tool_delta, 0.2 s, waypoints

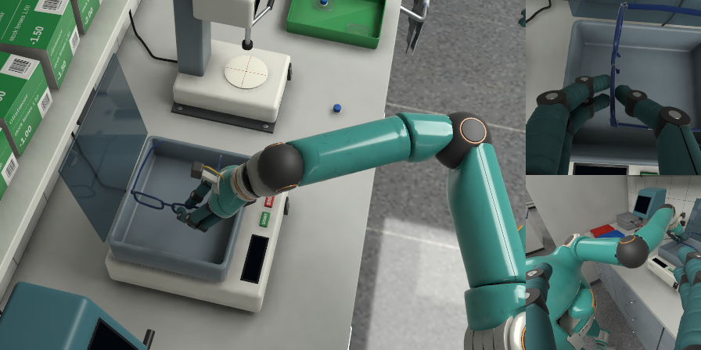R 522 733 751, -62 22 -75, -76 8 65, 126, tips 0 -75 146, 12 74 147, -12 74 147. L -72 1024 587, -62 78 13, 20 0 98, 3, tips 0 10 145, 12 -10 146, -12 -10 147. Camera 1229, 5 84 54, 100 -5 0

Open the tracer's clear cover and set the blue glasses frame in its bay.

R500500500 L494500508501500500497t500485493i500511495m500512495
